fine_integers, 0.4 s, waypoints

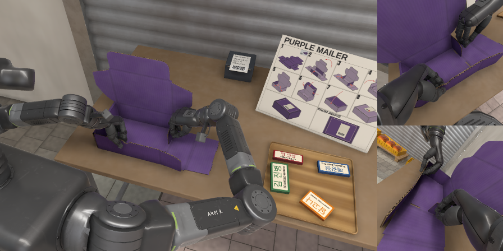R 511 -138 839, 3 26 -97, 9 96 26, 0, tips 14 44 123, 21 53 126, 4 52 124, -12 51 121, -28 53 110. L 407 22 840, -17 -31 -94, -98 7 16, 0, tips 16 -40 124, 22 -52 125, 4 -52 124, -12 -50 120, -28 -50 110. Base. Camera -135 -420 1651, 64 23 -74, 35 -94 1
51131,-13809,83863,1529,30947,4053,0,1442,4378,12339,2143,5307,12576,407,5216,12415,-1223,5120,12143,-2783,5260,10962,40690,2175,83989,19281,-20189,1487,0,1621,-4032,12362,2153,-5248,12526,404,-5207,12374,-1230,-5022,12032,-2756,-5032,10959,0,0,0

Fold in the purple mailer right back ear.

50878,-7979,84290,1503,31315,1008,0,1527,4749,12231,2068,5017,12461,410,5264,12431,-1224,5130,12144,-2786,5304,10961,40542,2188,83300,19295,-20136,1332,0,2052,-7656,10250,1873,-2981,11341,501,-4610,12174,-1164,-4632,11849,-2752,-5021,10956,-3,-4,-4
